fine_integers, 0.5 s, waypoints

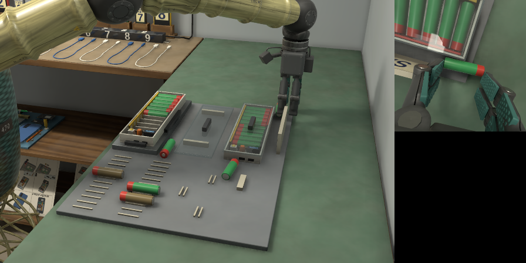R 827 321 45, 0 0 -100, 0 100 0, 64. Camera 879 -876 541, -22 87 -44, 97 25 1
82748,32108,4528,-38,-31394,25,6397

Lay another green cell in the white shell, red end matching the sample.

81893,31932,8045,-14,-31374,-25,5440
